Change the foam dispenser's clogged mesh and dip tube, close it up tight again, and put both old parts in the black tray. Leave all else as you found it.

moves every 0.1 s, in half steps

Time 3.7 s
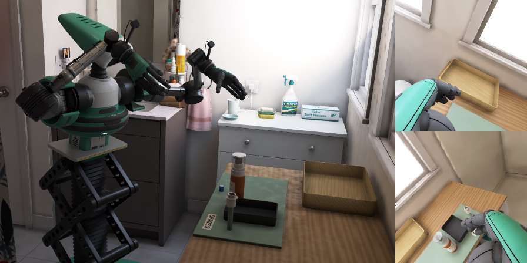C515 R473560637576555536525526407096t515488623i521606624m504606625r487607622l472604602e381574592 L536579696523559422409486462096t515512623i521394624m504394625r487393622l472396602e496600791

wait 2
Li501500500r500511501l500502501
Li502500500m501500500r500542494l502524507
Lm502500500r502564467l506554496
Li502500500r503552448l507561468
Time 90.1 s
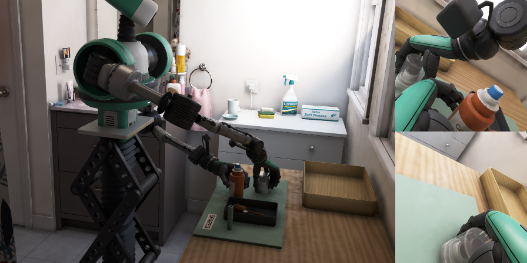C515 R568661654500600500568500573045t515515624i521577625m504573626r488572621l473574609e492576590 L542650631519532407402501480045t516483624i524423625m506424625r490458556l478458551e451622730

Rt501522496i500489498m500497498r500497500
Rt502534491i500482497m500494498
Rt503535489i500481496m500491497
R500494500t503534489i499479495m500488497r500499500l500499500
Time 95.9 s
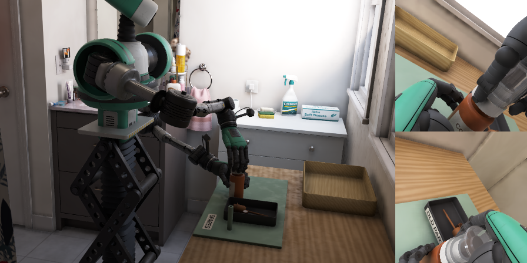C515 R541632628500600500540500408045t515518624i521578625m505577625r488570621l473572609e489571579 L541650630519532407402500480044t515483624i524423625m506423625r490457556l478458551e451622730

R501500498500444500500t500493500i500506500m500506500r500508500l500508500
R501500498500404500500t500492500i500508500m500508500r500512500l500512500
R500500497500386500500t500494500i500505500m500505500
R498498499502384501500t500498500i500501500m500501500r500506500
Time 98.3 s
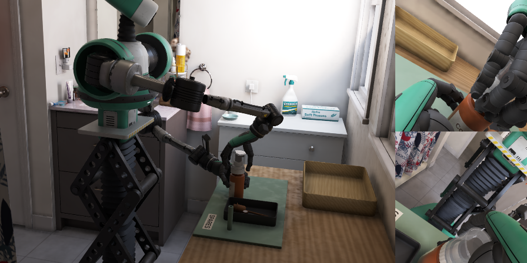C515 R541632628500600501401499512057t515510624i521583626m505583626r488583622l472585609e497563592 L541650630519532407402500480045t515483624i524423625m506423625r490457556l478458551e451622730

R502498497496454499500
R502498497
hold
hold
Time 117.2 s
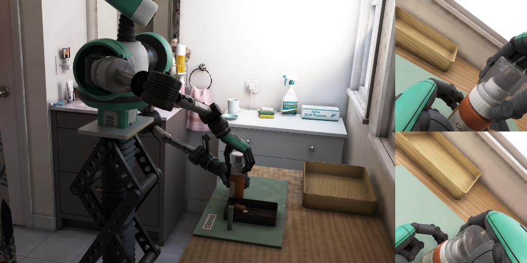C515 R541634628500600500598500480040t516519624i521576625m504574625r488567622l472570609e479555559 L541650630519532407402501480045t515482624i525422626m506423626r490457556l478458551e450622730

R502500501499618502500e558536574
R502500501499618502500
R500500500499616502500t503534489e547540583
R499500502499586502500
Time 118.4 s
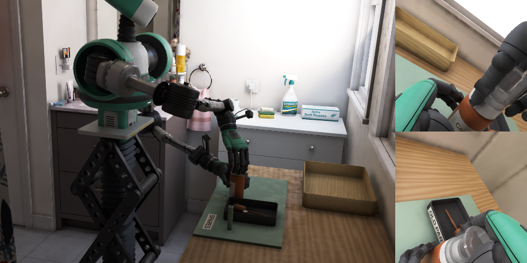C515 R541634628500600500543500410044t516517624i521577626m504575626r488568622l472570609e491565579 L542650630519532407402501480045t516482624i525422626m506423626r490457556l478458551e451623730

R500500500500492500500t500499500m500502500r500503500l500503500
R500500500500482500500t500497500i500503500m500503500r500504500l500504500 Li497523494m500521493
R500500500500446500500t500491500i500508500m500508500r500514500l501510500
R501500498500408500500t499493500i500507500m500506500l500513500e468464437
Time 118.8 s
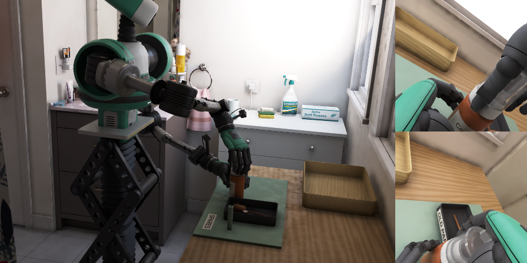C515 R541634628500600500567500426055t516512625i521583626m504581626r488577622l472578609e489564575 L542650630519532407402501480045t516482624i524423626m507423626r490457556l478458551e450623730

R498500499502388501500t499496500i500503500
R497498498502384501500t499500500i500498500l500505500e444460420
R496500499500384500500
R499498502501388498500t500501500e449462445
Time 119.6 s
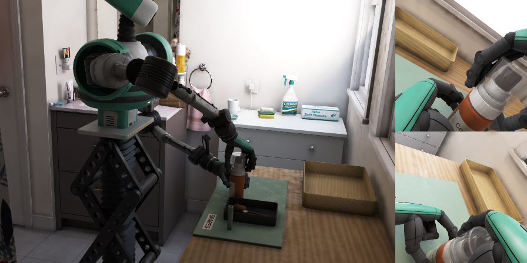C515 R541634628499600499579501561057t515511624i521583626m504583626r488583622l472585609e475545556 L541650630519532407402501480045t516483624i524423626m507423626r490457556l478458551e450623730

R505496497501450498500e510468513 Le500500500
R505496497501456498500e498516496
R502500501500456500500e488556483
R500502500500452500500e487572484
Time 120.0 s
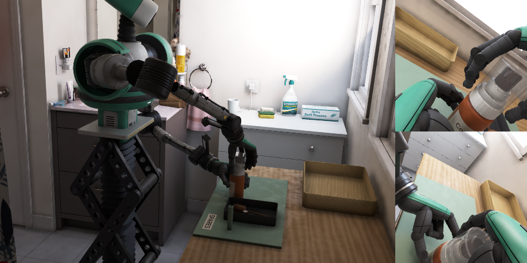C515 R541634628500600499554501584057t515511624i521583626m504583626r488583622l472585609e475546556 L541650630519532407402501480045t516483624i524423626m507423626r490457556l478458551e451623730

R500500500500438500500e491588495
R503496500500424500500e504580514
R498504499500412500500
R500502500500398500500
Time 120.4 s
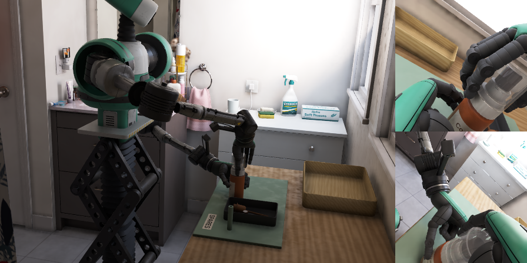C515 R541634628500600499498501600057t515511624i521583626m504583626r488583622l472585609e477562558 L541650630519532407402501480045t516483624i524423626m507423626r490457556l478458551e450622730

R502500501500388500500e562520577
R502500501500384500500
R502498501500384500500e564500602
R502498501497384500500e556488606
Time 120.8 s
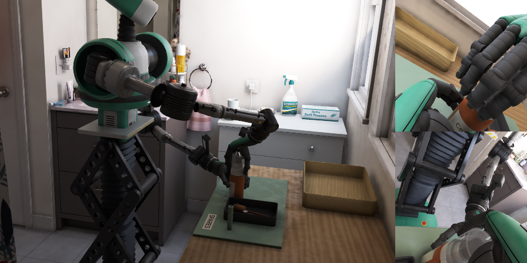C515 R541634628500600502423499564057t515511624i521583626m504583626r488583622l472585609e490566577 L541650630519532407402501480045t516483624i524423626m507423626r490457556l478458551e450622730

R503498500497384498500e547480601
R502500497497384498500
R502498497496402499500
R502498497496446499500
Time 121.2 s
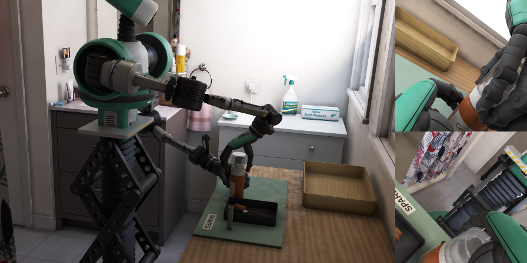C515 R541634628499600501400499494057t515511624i521583626m504583626r488583622l472585609e497563594 L541650630519532407402501480045t516483624i524423626m507423626r490457556l478458551e450622730

hold
hold
R501500498
Rt500504500i500496500m500495500r500496500l500495500
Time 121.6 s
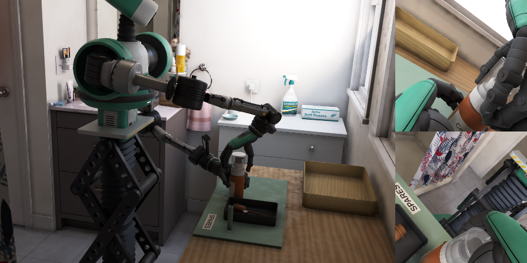C515 R541634628500600500400500492057t515511624i521583626m504583626r488583622l472585609e497563595 L541650630519532407402501480045t516483624i524423626m507423626r490457556l478458551e450622730

Rt500505500r500495500
Ri500496500m500494500r500495500l500495500
R500500500500502500500t500504500i500495500m500494500r500495500l500495500 Lt502458484m499521494
Rt500504500i500495500m500494500r500495500l500495500
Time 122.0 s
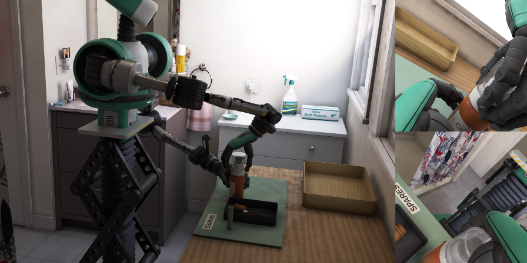C515 R541634628500600500400500493045t515516625i521577626m504575626r488576622l472578609e497563595 L541650630519532407402501480045t516483624i524423626m506423626r490457556l478458551e450622730

R500500500500502500500t500504500i500494500m500494500r500495500l500495500
R501500498500502500500t500499500i500499500m500497500r500495500l500495500
R501500498500502500500t501513498i500493499m500496499r500495500l500495500
R501500498500520500500t502529493i499485496m500493497e501496493
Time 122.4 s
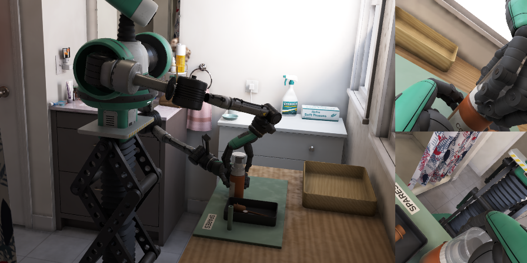C515 R541634628500600500400500496042t515517624i521575626m504573626r488570622l472572609e497563595 L541650630519532407402501480045t515483624i524423626m506423626r490457556l478458551e450622730

R500500500500566500500t504543485i499477493m500488495
R500500500500602500500
R500500497500616500500t505541485i499475493m501486496r500497500l500498500e465506409
R498500499500620500500
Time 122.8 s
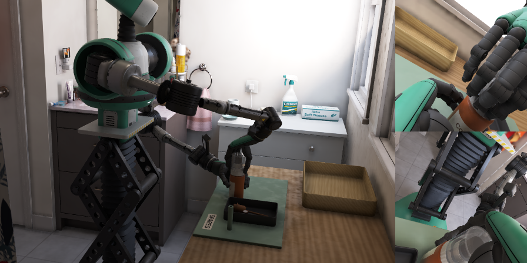C515 R541634628500600499423501564039t514520624i521575625m503574625r488568622l472570609e493564583 L541650630519532407402501480045t515483624i524423626m506423626r490457556l478458551e450622730

R500500500501620498500m501485496e442498393
R500500500501620498500
R498500499501620498500e431482407
R500500500503612500500
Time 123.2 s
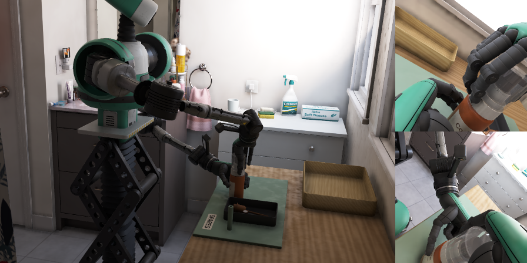C515 R541634628500600499501501600039t514520624i521575625m503574626r488566622l472569609e480562562 L541650630519532407402500480045t515483624i524423626m506423626r490457556l478458551e451622730

R499500502503592500500e457462451
R499500502501576498500
R500500500498568499500e490448487
R500500500500564500500
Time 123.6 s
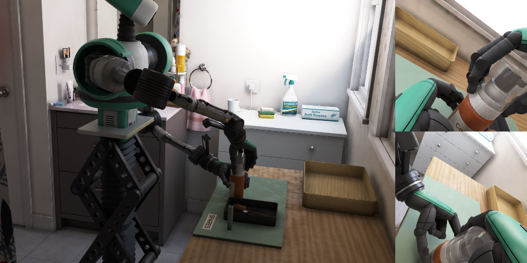C515 R541634628500600499555501584039t514520624i521575625m503574626r488566622l472569609e474553555 L541650630519532407402500480045t515483624i524423626m506423626r490457556l478458551e451622730

R499500502500560500500e493474492
R497500500500558500500
R499500502500558500500
R499500502500570500500
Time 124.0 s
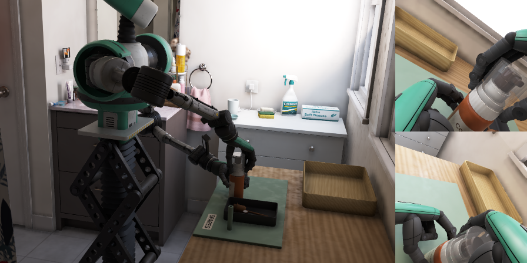C515 R541634628500600500585500553039t513520624i521575625m503574626r488566622l472569609e473551553 L541650630519532407402501480045t515483624i524423626m506423626r490457556l478458551e451623731

R500500500500584500500t507540485
R502500501500596500500
R502500501499608502500e544536548
R502500501499614502500
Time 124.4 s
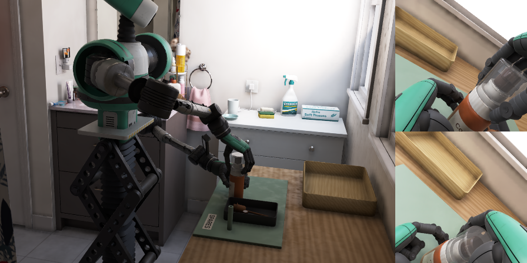C515 R541634628500600501598500482039t515520624i521575625m503573626r488566622l472569609e477560558 L541650630519532407402500480045t515483624i524423626m506423626r490457556l478458551e451623731

R502500501498604499500
R500500500497588500500e544528560
R500498500499570502500
R500498500499552502500
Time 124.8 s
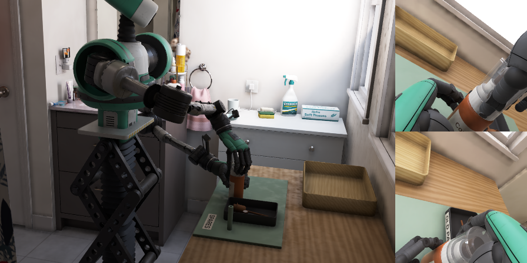C515 R541634628501600500571500430039t510520624i521575626m504574626r488566622l472569609e486566570 L541650630518532407402500481045t515483624i524423626m506423626r490457556l478458551e451623731

R498498499499530502500t512540485m501484494
hold
hold
R501498498500508503500
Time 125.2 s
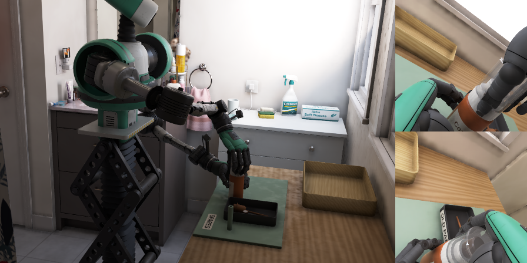C515 R541634628501600500566499425039t510520624i522574626m505574626r488566622l472569609e487568573 L541650630518532407402500481045t514482624i524423626m506423626r490457556l478458551e451623731

R501498498500514503500t514540485
R500498500500514500500
R500498500500512500500
hold
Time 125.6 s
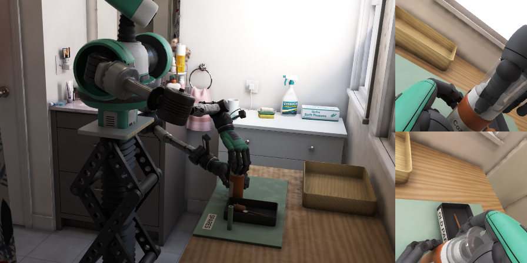C515 R541634628500600500560500420039t511520624i522574626m505574626r488566622l472569609e488569574 L541650630518532407402500481044t514482624i524422626m507422627r490457556l478458551e452623731

Rt515541484m499483495 Lt505459485m499523492
hold
R500498500500504500500
hold
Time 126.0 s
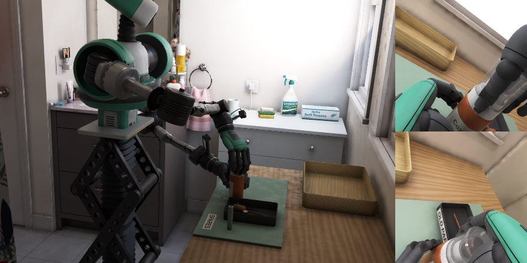C515 R541634628500600500560500420039t512520624i522574626m503574626r488566622l472569609e488569574 L541650630518532407402500482044t514482624i524422626m507422627r490457556l478458551e452623731

Rt512532490i498481495m500488496 Lt504468491i498518497m499518495
Rt504511498i499493499m500496499 Lt501489498i499506499m500506498
R501498498500502500500t500499500i500501500m500501500r500501500l500501500 L500502503500494500500t500501500i500499500m500499500
Rt500499500i500501500m500501500r500502500l500502500 Lt500501500i500499500m500499500
Rt500499500i500502500m500502500r500503500l500503500 Lt499501500i500498500m500498500
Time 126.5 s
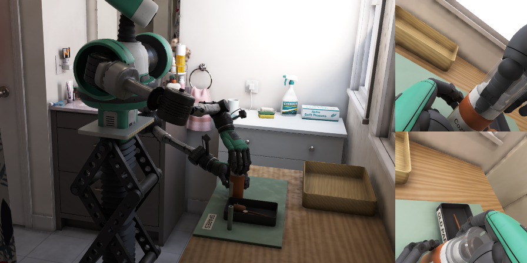C515 R541634628500600500559500420043t511517624i522576626m503575626r488567622l472570609e488569574 L541651630519532407402500480049t514484624i524420626m507420627r490457556l478458551e450623730

Rt500499500i500502500m500503500r500503500l500503500 L501498498500500500500t499501500i500498500m500498500
R499496502500502500500t501495500i500506500m500505500r500507500l500507500 Lt500506500i500495500m500495500r500501501l500501501
R499480502t502490500i499510500m501510500r500515500l500513500 Lt501512500i500490500m499492499r500500503l500500503
R500458500t503487500i499514500m501513500r500517500l500518499e502478494 L499498504t501514500i499486500m499488499r500501504l500501503
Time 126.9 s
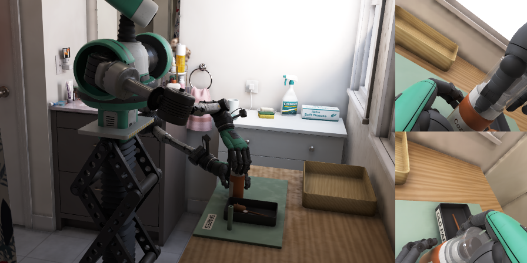C515 R541632628500600500558500419054t512512624i522582626m503581626r488575622l472578610e488568574 L541651630519532407402500480059t514490624i524415626m507415627r490458557l478459552e450623730

R500436500t502488500i499513500m501513500r500518500l500516498e503466492 L495492522t501512500i499488499m499489498r500502507l501502506
R498420499i500506499m500507499e503464492 L491484544t500506500i500495499m500494499
R492414497501500498500t501497500e500452484 L486476566i500500499r500501505l500500503
R483416489505500494500i500499500e491428470 L484470582r500500502l501500502
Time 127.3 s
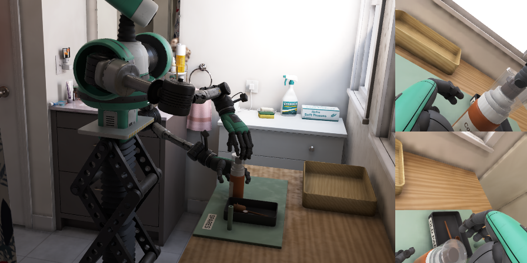C515 R541617627501600501558500419077t514501624i521593625m504592625r488593622l472594608e488560572 L540648639519533407402500480081t515501624i524405625m506405625r490460564l478461558e449620739

R467428474514500483500e465428441 L482468588i500501500r500500502
R452444464521500473500e438460420 L481470582l501500501
R453458466519500476500 L485474564l500500501
R467472474514500483500 L489484543
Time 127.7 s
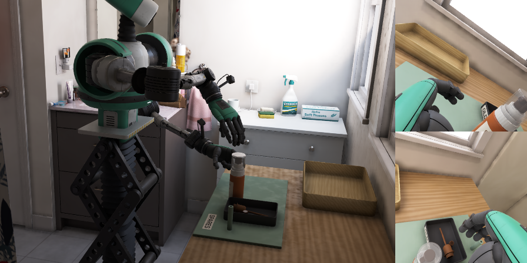C515 R533603622517598512559500419076t515501624i521593626m504592625r488593622l472594607e478550558 L536641656519533407402500480080t514501624i524406625m506405625r490460566l479461559e445613755

R486488489 L497492523
R498498499501500498500
hold
hold
